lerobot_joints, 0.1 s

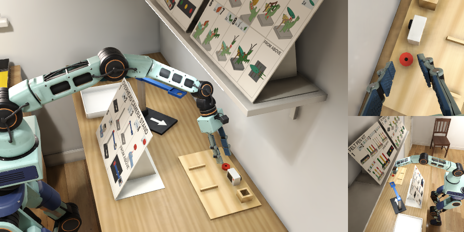R joints -3 70 -6 51 -21 47 -109, 761 -87 832, 23 -35 -91, -83 -56 0, 50. Torso joints 374. Base. Camera 225 -1049 1788, 27 77 -58, 95 -32 0
{"j1.pos": -3.2, "j2.pos": 70.1, "j3.pos": -5.6, "j4.pos": 51.4, "j5.pos": -21.2, "j6.pos": 47.3, "j7.pos": -109.2, "grip.pos": 36, "t1.pos": 374.5, "forward.pos": 0.0, "left.pos": 0.0, "turn_left.pos": 0.0}

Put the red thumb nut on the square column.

{"j1.pos": -2.2, "j2.pos": 73.3, "j3.pos": -5.0, "j4.pos": 47.4, "j5.pos": -20.9, "j6.pos": 48.3, "j7.pos": -110.3, "grip.pos": 36, "t1.pos": 374.4, "forward.pos": 0.0, "left.pos": 0.0, "turn_left.pos": 0.0}
